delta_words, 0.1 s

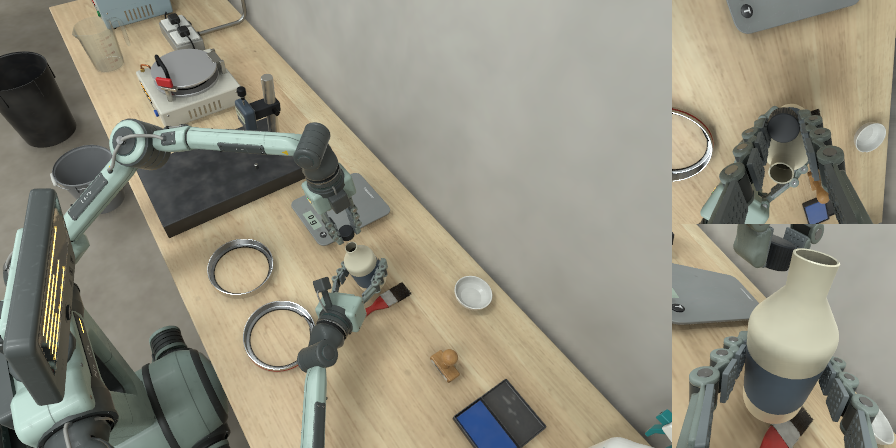R 68 819 502, 40 20 90, 88 -34 -32, 64. L 24 741 539, 25 97 1, 84 -22 49, 30. Camera 1823, 0 80 60, 100 0 0

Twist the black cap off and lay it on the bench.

R left 1 up 1 tipaway 0 close 14 L right 5 down 43 away 25 tipaway 1 cw 4 tipleft 5 close 14
